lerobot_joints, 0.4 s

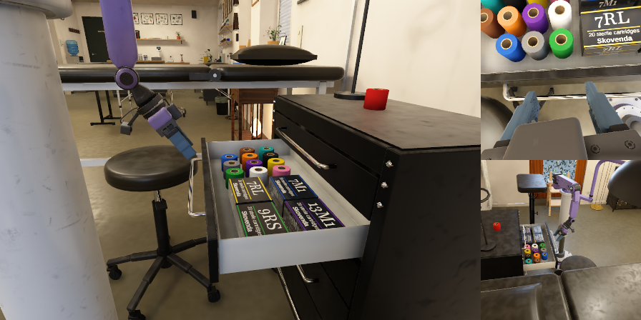R joints 24 -84 79 103 96 -34 3, 371 134 126, 44 -36 -82, -62 -79 1, 66. Camera -71 -355 346, 76 54 -37, 58 -81 0
{"j1.pos": 24.0, "j2.pos": -84.0, "j3.pos": 79.3, "j4.pos": 102.9, "j5.pos": 96.0, "j6.pos": -34.4, "j7.pos": 2.6, "grip.pos": 70}

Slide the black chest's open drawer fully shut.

{"j1.pos": 14.1, "j2.pos": -78.9, "j3.pos": 93.7, "j4.pos": 87.5, "j5.pos": 109.0, "j6.pos": -35.5, "j7.pos": 1.5, "grip.pos": 70}
